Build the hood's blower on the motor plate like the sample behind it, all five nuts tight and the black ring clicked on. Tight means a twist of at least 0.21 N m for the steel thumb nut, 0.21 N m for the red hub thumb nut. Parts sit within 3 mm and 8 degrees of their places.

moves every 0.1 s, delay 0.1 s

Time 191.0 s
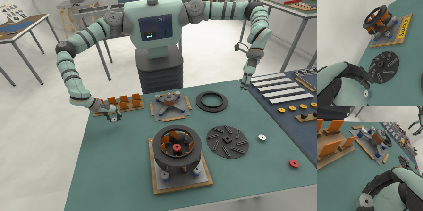C542 R434644392500600499597500524022t513521604i520554605m506557605e379574446 L588616403500600501539500592047t512491604i520431605m505431606e621565493

R547491510500448500500i499494498e551506466
R546491510500448500500e556504468
R546491510500449500500e560501472
R546492510500449500500
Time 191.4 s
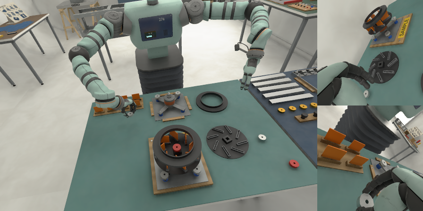C542 R454641396500600500552500585022t513521604i520554605m506556605e400577432 L588616403500600501539500592047t512491604i520431605m505431606e621565493

R546491510500449501500
R545492511499449501500
R545493511499449500500
R542496510500452500500
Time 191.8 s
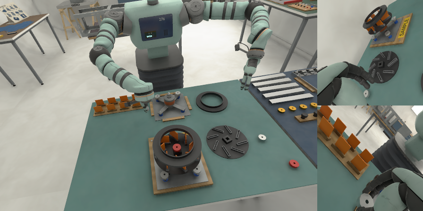C542 R474639401500600500477500597022t513521604i520554605m506556605e427576426 L588616403500600501539500592047t512491604i520431605m505431606e621565493

R537500509500457500500
R526506507500469500500
R514510504499483500500
R505508502499493500500
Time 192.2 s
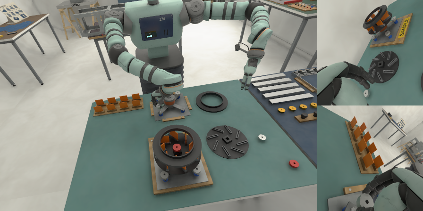C542 R488640404500600501429499570022t513521604i520554605m506556605e448577427 L588616403500600500539500592047t512491604i520431605m505431606e621565493

R500503501
hold
hold
hold
hold
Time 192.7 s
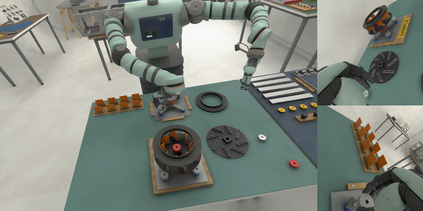C542 R489642404500600500426500568022t513521604i520554605m506556605e451579429 L588616403500600500539500592047t512491604i520431605m505431606e621565493

R498499502
R497499502
hold
R498498501
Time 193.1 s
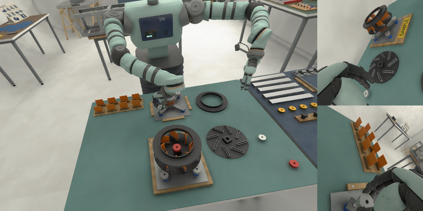C542 R489642404500600500426500568022t513521604i520554605m506556605e450579428 L588616403500600500539500592047t512491604i520431605m505431606e621565493

hold
Rt502510498i500495499m499495498
R498499501
R497504500
R496510499
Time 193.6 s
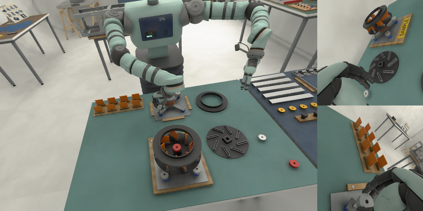C542 R489642404500600500426500568022t513521604i520554605m505556605e450579428 L588616403500600500539500592047t512491604i520431605m505431606e621565493

R497511500
R498509501
hold
hold
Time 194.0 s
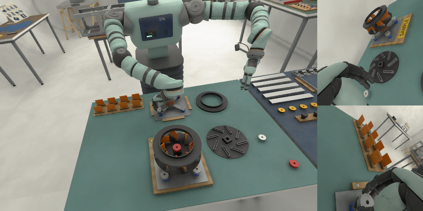C542 R488647404500600500426500568020t514521604i520553605m505556605e451583430 L588616403500600500539500592047t512491604i520431605m505431606e621565493

hold
R498499501500507499500t499506499i499497499m501496498
R498499501500518499500t499507499
R498500502500533500500m500496499
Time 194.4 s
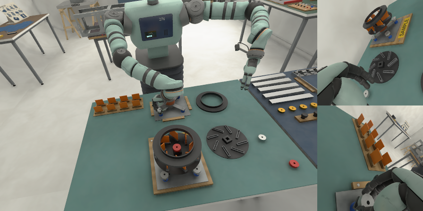C542 R488647404500600500429500571020t514521604i520552605m505556605e450583430 L588616403500600500539500592047t512491604i520431605m505431606e621565493

R498499503500546500500t501507499m500495499
R498499503500552500500t502508498
R499499503500553500500t502510498i499496499m500494498e463502496
R499500503500553500500m500493498
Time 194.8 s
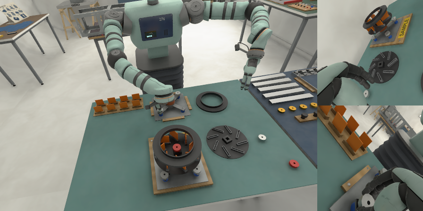C542 R488647404500600500484500599021t512521604i520552605m505557605e443584428 L588616403500600500539500592047t512491604i520431605m505431606e621565493

R499499503500554499500
R500499502500554499500e450503506
R500500502500553499500
R500500501500553499500
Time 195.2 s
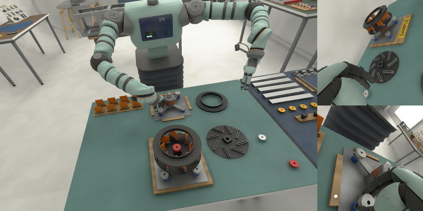C542 R488647405499600499560501580020t513522604i520552605m506557605e421585428 L588615403500600500539500592047t512491604i520431605m505431606e621565493

R500499501500553499500e461491510
R500500500499552500500
R500500500499550500500
R499500501500547499500e488486502
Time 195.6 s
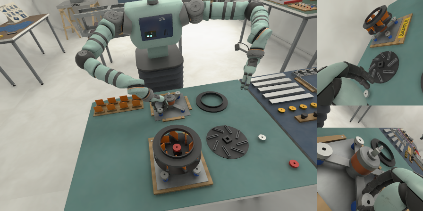C542 R489648406498600500599502513020t514522604i520553605m506557605e405580431 L588615403500600500539500592047t512491604i520431605m505431606e621565493

R499500501500543499500e490510507
R499500501500544499500
R499500500499549500500
R499500499499553500500
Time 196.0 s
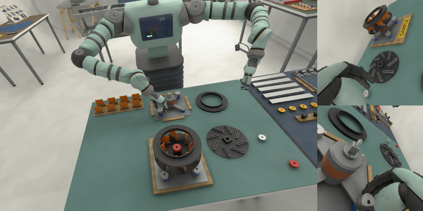C542 R490648406499600501585501448020t513522604i520553605m506558605e401581433 L588616403500600501539500592047t512491604i520431605m505431606e621565493

R499499499498554500500
R499500499498554500500
R499500499499554501500e540524497
R498499499499549501500
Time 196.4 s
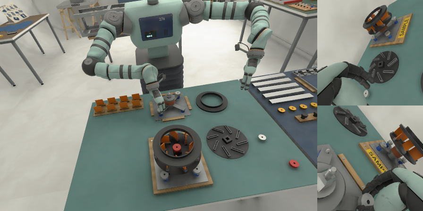C542 R490648405500600501522501402020t514522604i520553605m506557605e410594435 L588616403500600500539500592047t512491604i520431605m505431606e621565493

R498499500499538501500
R498499500499525501500
R498499501499512501500
hold
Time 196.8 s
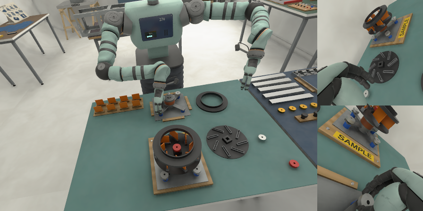C542 R490648404500600500465500406020t514522604i520553605m506557605e423600435 L588616403500600500539500592047t512491604i520431605m505431606e621565493

hold
Rt499509498
Re501484491
Re503466483
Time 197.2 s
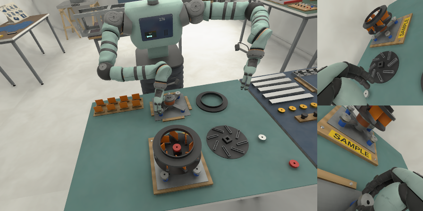C542 R490648404500600500462500408020t514522604i520553605m506557605e424601435 L588616403500600500539500592047t512491604i520431605m505431606e621565493

R499499501e506458482
Re509457484
Re512457486
R498499502501500500500t499505499i500498499m500496499e511466491
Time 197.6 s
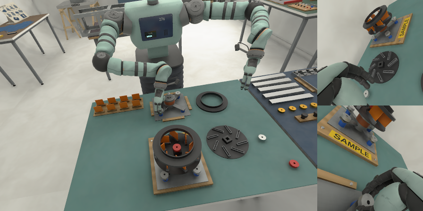C542 R490648404500600499462499407020t514522604i520553605m506557605e427584428 L588616403500600500539500592047t512491604i520431605m505431606e621565493

R496499503t500501500i500499500m500499500e504484497
R496499504501499500500t500499500i500501500m500501500e499494499
R496499503500498500500t499498500i499501500m500502500e498500500
R497499502500496500500t499498500i499501500m500502500
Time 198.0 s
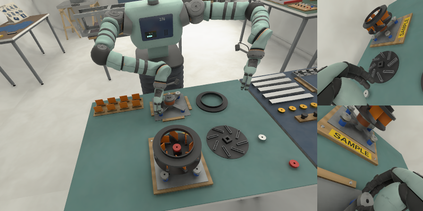C542 R489648404500600500463500407023t515521605i521555606m506558605e429574425 L588616403500600501539500592047t512491604i520431605m505431606e621565493

R499499502500493500500t499497500i499501500m500503500
R499499502500484500500t499494500i500508500m500505500
R499498501500471500500t499495500i500509499
R499498501500460499500t499497500
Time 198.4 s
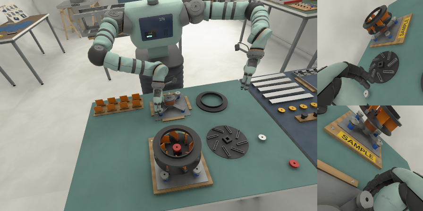C542 R489648405499600500481500402032t514516605i520560606m506562605e426575425 L588616403500600500539500592047t512491604i520431605m505431606e621565493

R499499501500453499500i500502500e465492506
R499498501500449500500i500499500
R499498501500448500500
R500498500500448499500e485476503
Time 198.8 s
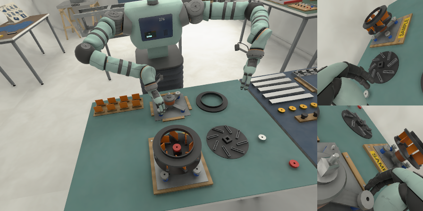C542 R489648405498600500550501413037t513514605i520564605m506564605e412572427 L588615403500600500539500592047t512491604i520431605m505431606e621565493

R500499501501448499500e508459496
R501499503501451499500t500501500e542438490
R501497499500457498500
R499495495499461498500e575453498
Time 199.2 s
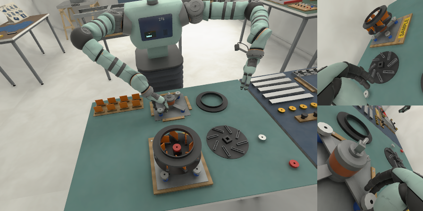C542 R489649406499600501596501471036t513515605i520564605m506564605e415555426 L588615403500600500539500592047t512491604i520431605m505431606e621565493

R499493495498458499500e551484501
R498497502500453501500e529507499
R497499502501450501500e517521497
R497500502500448501500e511531495
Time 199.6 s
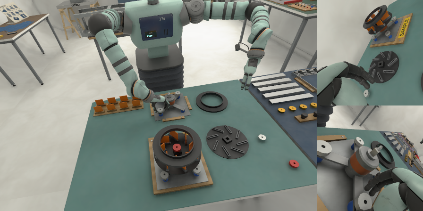C542 R490647405501600499593499536036t513515605i520564605m506564605e438544426 L588616403500600500539500592047t512491604i520431605m505431606e621565493

R498499501500448501500e510535497
R499498501500449501500e515537499
R499499501500450501500e525533503
R498499502500449500500
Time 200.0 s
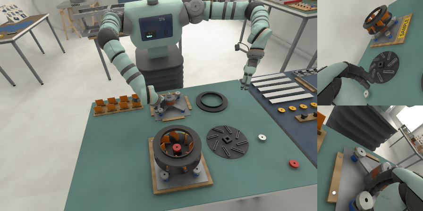C542 R489648404500600500540500592036t513515605i520564605m506564605e443558425 L588616403500600500539500592047t512491604i520431605m505431606e621565493

R499499502500449500500
R500499502500449500500
R500499503500448500500
R499498502500448500500
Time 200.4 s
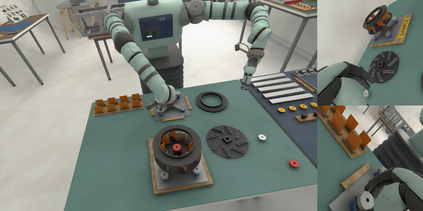C542 R489648404500600500465500594036t513515605i520564605m506564605e458565429 L588616403500600500539500592047t512491604i520431605m505431606e621565493

R499498502500448500500
R499498502500448500500
R499499502500448500500
R499499502499449500500
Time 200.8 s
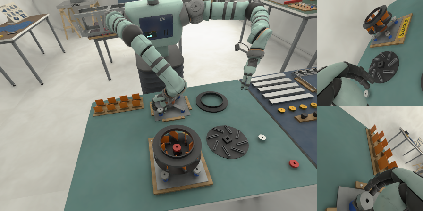C542 R489648404500600501409500541036t513515605i520564605m506564605e467560433 L588616403500600500539500592047t512491604i520431605m505431606e621565493

R499498502499449500500e510474507
R498498501500449500500
R498498501500450500500
R499498501500450500500
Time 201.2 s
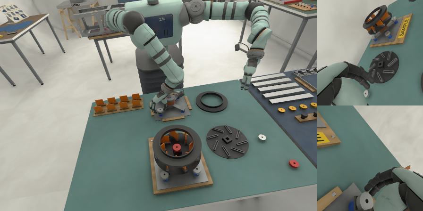C542 R489648404500600500406500465036t513515605i520564605m506564605e470548436 L588616403500600500539500592047t512491604i520431605m505431606e621565493

R499499502500457500500e495485501
R499499502500468500500e489493496
R499499501500482499500
hold
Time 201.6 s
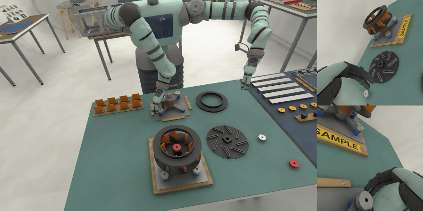C542 R489648405499600500441500419036t513515605i520564605m506564605e468540436 L588615403500600500539500592047t512491604i520431605m505431606e621565493

R499499501500499500500
hold
R499498501t500502500i500499500m499499500
R499497500t500506500i500495500m499495500e496503497
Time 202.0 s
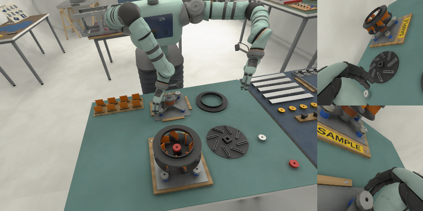C542 R489648405500600500443500418036t513515605i520564605m506564605e467540436 L588616403500600500539500592047t512491604i520431605m505431606e621565493

R499497500500501500500e493505495
R499498501t500505500i500495500m500495500
R500498501500502500500t500505500i500495500m500495500
R500498501500504500500t499500500i500495500m500495500
